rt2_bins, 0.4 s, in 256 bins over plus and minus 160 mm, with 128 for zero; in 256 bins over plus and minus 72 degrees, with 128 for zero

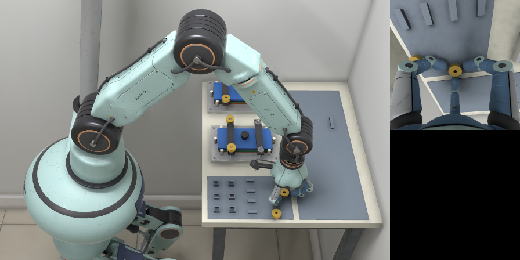R 440 -65 7, -1 0 -100, 64 77 0, 35, tips 0 -26 132, 22 13 132, -22 13 133. Base. Camera 194 -843 1209, 0 64 -77, 100 -1 -1

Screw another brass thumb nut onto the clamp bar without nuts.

0 128 128 125 128 128 128 205 128 133 128 125 126 128 132 126 128 128 128 128
